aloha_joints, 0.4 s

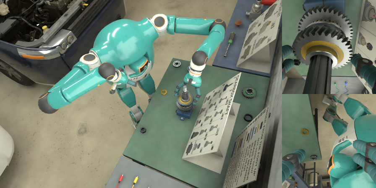R joints 111 84 -54 131 140 -84 -131, 277 -131 1072, -29 34 -89, -86 -51 8, 72, tips 0 -45 146, 12 44 147, -12 45 146. L joints 86 67 -50 116 -87 73 88, 480 94 936, 12 -44 -89, 94 34 -5, 89, tips 0 43 149, 12 -63 147, -12 -63 147. Torso joints 415. Base. Camera 984 -316 1907, -57 19 -80, 54 82 -19
[1.498, 1.165, -0.866, 2.019, -1.512, 1.277, 1.534, 0.70, 0.000, 0.043, 0.149, 0.012, -0.063, 0.147, -0.012, -0.063, 0.147, 1.943, 1.467, -0.940, 2.280, 2.442, -1.474, -2.287, 0.57, 0.000, -0.045, 0.146, 0.012, 0.044, 0.147, -0.012, 0.045, 0.146, 0.415, 0.000, 0.000, 0.000]

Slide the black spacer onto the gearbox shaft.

[1.388, 1.403, -0.754, 2.154, -1.433, 1.196, 1.626, 0.96, 0.000, 0.068, 0.147, 0.012, -0.070, 0.147, -0.012, -0.069, 0.147, 1.944, 1.467, -0.940, 2.280, 2.442, -1.474, -2.287, 0.58, 0.000, -0.045, 0.146, 0.012, 0.044, 0.147, -0.012, 0.045, 0.146, 0.415, 0.000, 0.000, 0.000]
